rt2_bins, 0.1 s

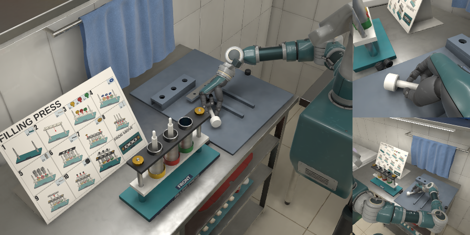R 492 -99 36, -48 42 -77, 67 74 -1, 2, tips 15 35 124, 17 59 125, 7 45 63, -10 42 56, -22 41 51. Base. Camera -121 808 1036, 48 -55 -68, -76 -65 -1

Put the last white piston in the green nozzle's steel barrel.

0 128 128 130 121 120 128 255 128 128 128 128 128 128 128 128 128 128 128 128 128 128 128 128 128 128
